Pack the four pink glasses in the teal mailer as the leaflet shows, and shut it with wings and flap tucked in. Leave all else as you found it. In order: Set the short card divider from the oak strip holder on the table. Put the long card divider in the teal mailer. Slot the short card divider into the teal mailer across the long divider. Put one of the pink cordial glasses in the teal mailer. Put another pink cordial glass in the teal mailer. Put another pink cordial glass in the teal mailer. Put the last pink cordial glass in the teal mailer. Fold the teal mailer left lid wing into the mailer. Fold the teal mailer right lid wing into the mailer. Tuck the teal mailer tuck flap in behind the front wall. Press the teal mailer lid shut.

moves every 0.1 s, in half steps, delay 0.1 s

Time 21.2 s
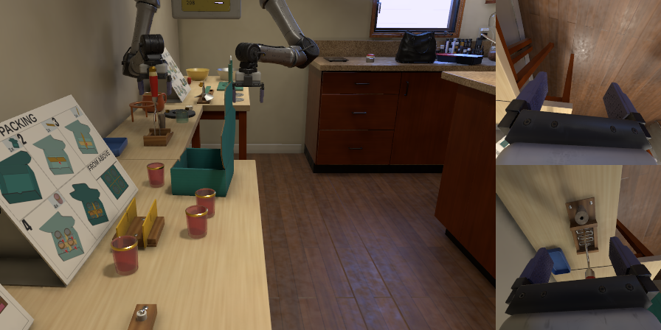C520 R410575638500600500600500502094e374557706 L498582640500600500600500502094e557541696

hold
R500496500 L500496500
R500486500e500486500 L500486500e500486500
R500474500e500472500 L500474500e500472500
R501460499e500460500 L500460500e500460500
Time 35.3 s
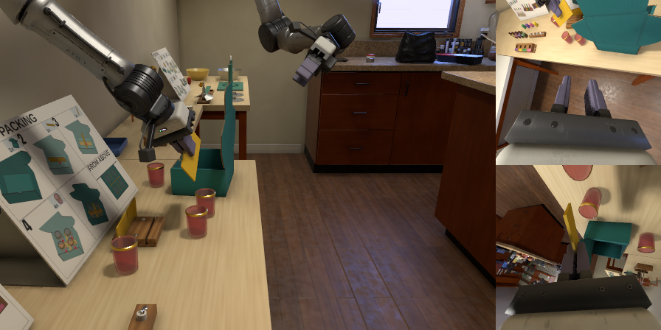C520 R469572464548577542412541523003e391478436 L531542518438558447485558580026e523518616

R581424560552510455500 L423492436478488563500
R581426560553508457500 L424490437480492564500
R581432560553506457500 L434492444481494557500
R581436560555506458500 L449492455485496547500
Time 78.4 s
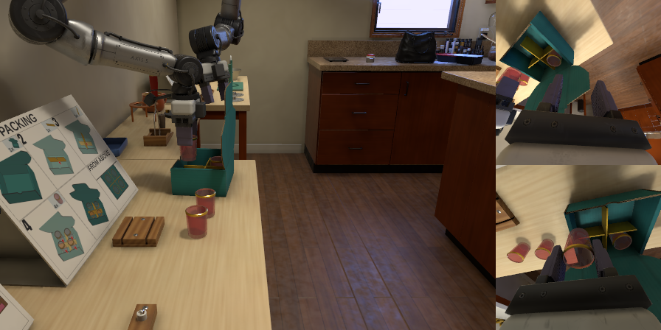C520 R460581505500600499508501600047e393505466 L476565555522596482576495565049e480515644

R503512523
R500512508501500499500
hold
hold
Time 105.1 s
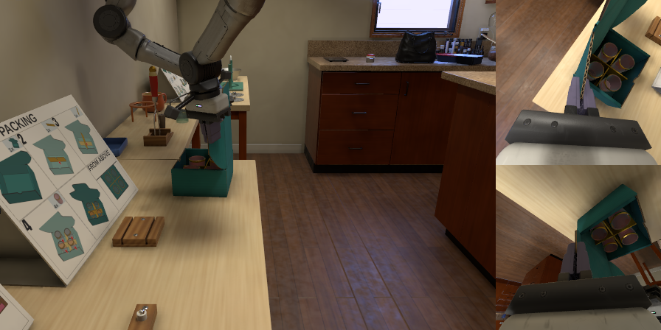C520 R477575488512599511419503558003e509474435 L481580547538565434411504454002e393511583

R487504507500534497500 L484504490497466497500
R486504509501534496500 L484504487497466494500
R486504509501534493500 L484506487496468493500
R485506510503534491500e455512506 L483506486496468493500
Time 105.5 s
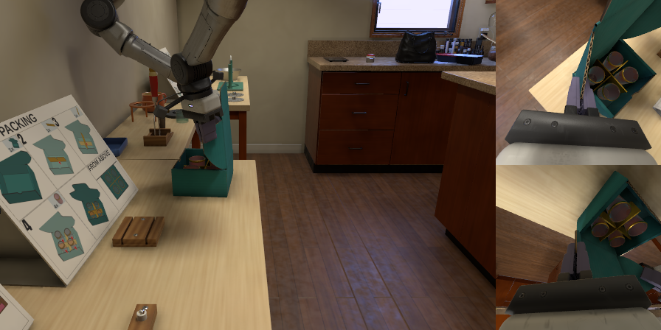C520 R475576490519598509436505576003e500475435 L478581546555562445426506433002e387505576

R485506510503534491500e455512509 L484506487494468492500e478492512
R486506511503534491500 L486506486494468492500e479502533
R486506511503532491500 L490504485493470490500e488520567
R490506510503528491500 L497502483493474490500e506546612
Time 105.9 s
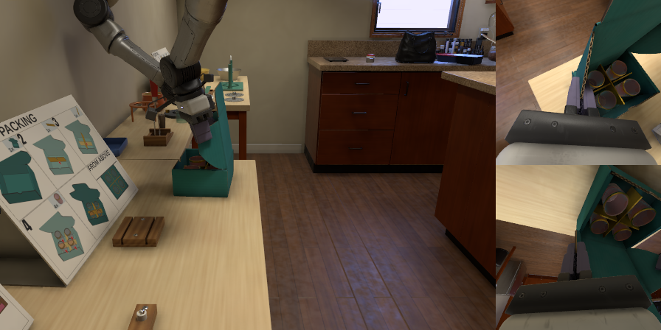C520 R472577493527596505456507590003e490477437 L475582543571557458445508417002e382502577

R492506509503522494500 L491506489494478494500e526556634
R493506513503520494500 L484508496496482496500e535548618
R492506514504522493500 L482508496494480494500e536532572
R490506513506528491500 L486508489493474493500
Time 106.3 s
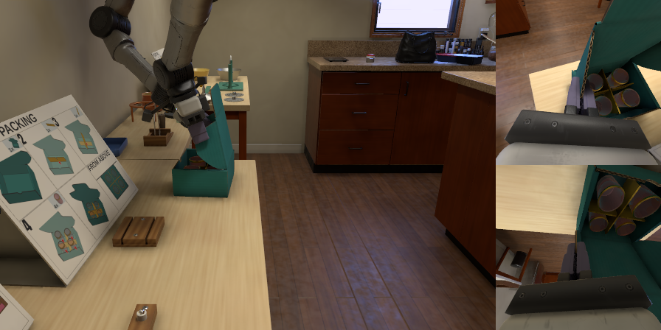C520 R470578494533594503472507596003e482478439 L473583541580552469460507409002e385512600

R492506511506530491500 L487508485491470492500
R490506513507532490500 L488508483491470492500
R490506513508532491500 L491508483490470493500
R490506513508532491500 L491508483490470493500
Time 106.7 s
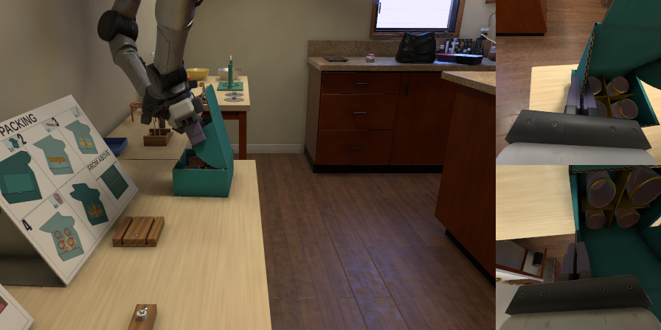C520 R468579497540591499494503600003e473480442 L471584539588544485481504402002e391515601

R492508511507528487500 L491512483489472489500
R489512509505522483500 L490514487490478485500
R486516506503512477500 L489518492493488479500
R483520503500506472518 L487524496495496473500
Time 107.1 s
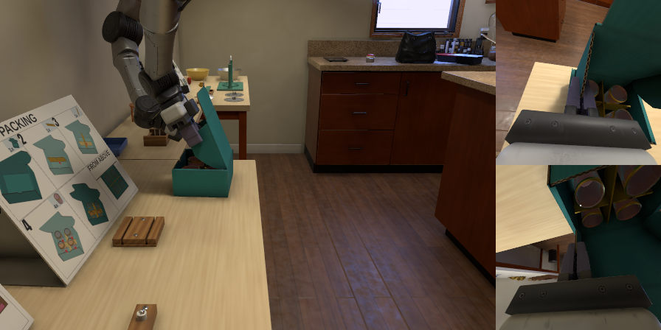C520 R466581499550587496512498599003e464482447 L469586536594534498499498400002e397516593

R483522500494496472500 L489524503500506472500
R484518496490486476500 L492522506504516476500
R490512496490486487500 L494514506505514486500
R494506497496494496500 L499508501
